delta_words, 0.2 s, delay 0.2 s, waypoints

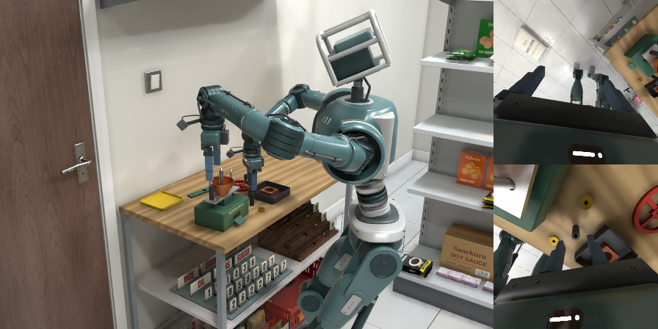R 19 816 1923, 1 100 0, -27 0 96, 42. L -97 550 1419, 0 100 0, 11 0 99, 110. Base. Camera 904, 0 35 93, 100 0 0

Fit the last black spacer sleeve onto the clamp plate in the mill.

R right 1 down 10 tipaway 0 L right 0 B500500500
